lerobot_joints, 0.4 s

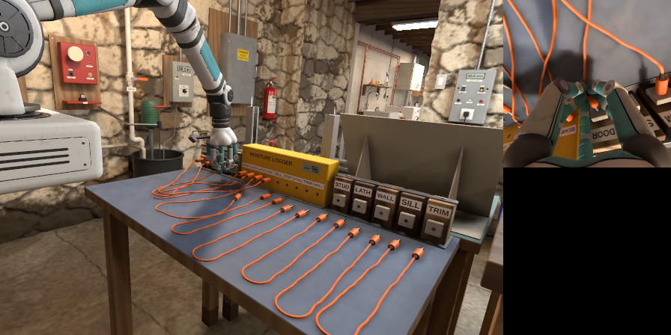R joints -21 58 72 -3 46 10, 696 235 808, 9 0 -100, 97 22 9, 16, tips 0 -15 146, 12 -4 146, 12 12 147, -13 9 146, -7 -3 143. Torso joints 664. Base. Camera 4 -519 1074, 72 65 -24, 68 -74 6
{"j1.pos": -20.9, "j2.pos": 57.6, "j3.pos": 72.0, "j4.pos": -2.5, "j5.pos": 45.6, "j6.pos": 10.1, "grip.pos": 10, "thumb_x.pos": 0.0, "thumb_y.pos": -14.6, "thumb_z.pos": 146.1, "index_x.pos": 11.7, "index_y.pos": -3.9, "index_z.pos": 145.7, "middle_x.pos": 12.2, "middle_y.pos": 11.8, "middle_z.pos": 147.1, "ring_x.pos": -13.2, "ring_y.pos": 8.8, "ring_z.pos": 145.7, "little_x.pos": -7.4, "little_y.pos": -3.4, "little_z.pos": 143.4, "t1.pos": 663.9, "forward.pos": 0.0, "left.pos": 0.0, "turn_left.pos": 0.0}

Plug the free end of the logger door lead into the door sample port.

{"j1.pos": -20.7, "j2.pos": 58.4, "j3.pos": 70.2, "j4.pos": -2.5, "j5.pos": 46.2, "j6.pos": 9.9, "grip.pos": 0, "thumb_x.pos": 0.0, "thumb_y.pos": -9.2, "thumb_z.pos": 142.8, "index_x.pos": 4.2, "index_y.pos": -1.5, "index_z.pos": 141.1, "middle_x.pos": 2.9, "middle_y.pos": 4.1, "middle_z.pos": 141.4, "ring_x.pos": -4.5, "ring_y.pos": 4.2, "ring_z.pos": 141.6, "little_x.pos": -4.4, "little_y.pos": -1.3, "little_z.pos": 141.5, "t1.pos": 663.9, "forward.pos": 0.1, "left.pos": 0.0, "turn_left.pos": 0.0}
